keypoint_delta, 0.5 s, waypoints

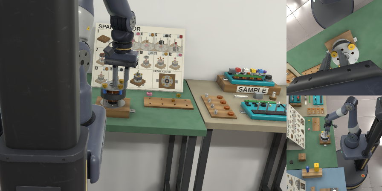R -56 370 981, 0 100 0, -98 0 18, 26. Base. Camera 491, 3 38 92, 100 -7 0

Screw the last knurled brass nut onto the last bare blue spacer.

R519455516504500524497500478
